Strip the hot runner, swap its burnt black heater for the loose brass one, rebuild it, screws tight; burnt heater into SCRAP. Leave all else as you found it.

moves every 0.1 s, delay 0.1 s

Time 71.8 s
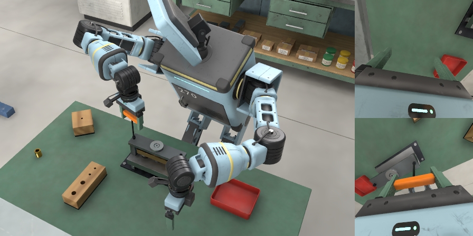C543 R457746502500600500436500577083e414686566 L502761411500600500546500589110e572713443

R500499500499553500500
R500499501499553500500e509484506
R499500500500551500500
R500501500500533500500
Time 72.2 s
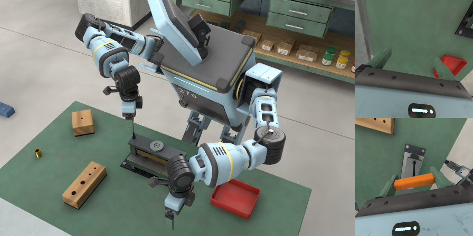C543 R457746503500600500512500599083e418680568 L502761411500600500546500589110e572713443

R500503500500512500500e499502499
R500504500e496508496
R500505500500500500500e495509497
R500504500e497505498
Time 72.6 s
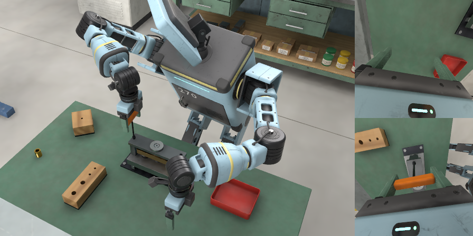C543 R457747503500600500541500591083e418679567 L502761411500600500546500589110e572713443

Re499502499
hold
hold
R500501500500478500500
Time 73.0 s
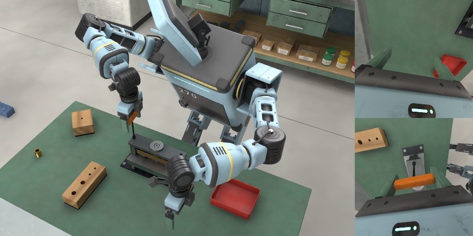C543 R457747503500600500541500591083e417681567 L502761412500600500546500589110e572713443

R500500500500455500500e487523494
R500500499500447499500
R500500499500447499500
R500500499500447499500e495512497
